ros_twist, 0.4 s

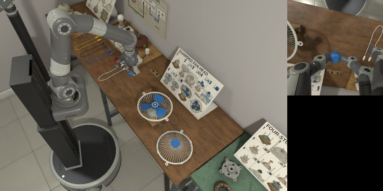R 467 121 231, -1 1 -100, -49 87 1, 23, tips 0 -24 175, 30 95 176, 0 22 177, -30 97 176. Base. Camera 291 -921 1388, 15 58 -80, 97 -25 0

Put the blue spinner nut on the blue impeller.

twist: {linear: {x: 0.115, y: -0.273, z: 0.000}, angular: {x: -0.02, y: -0.01, z: 0.30}}
gripper: {position: 0.008}
thumb: {thumb_x: 0.000, thumb_y: 0.000, thumb_z: 0.000}
index: {index_x: 0.000, index_y: 0.000, index_z: 0.000}
middle: {middle_x: 0.000, middle_y: 0.000, middle_z: 0.000}
ring: {ring_x: 0.000, ring_y: 0.000, ring_z: 0.000}
cmd_vel: {linear: {x: 0.000, y: 0.000}, angular: {z: 0.000}}
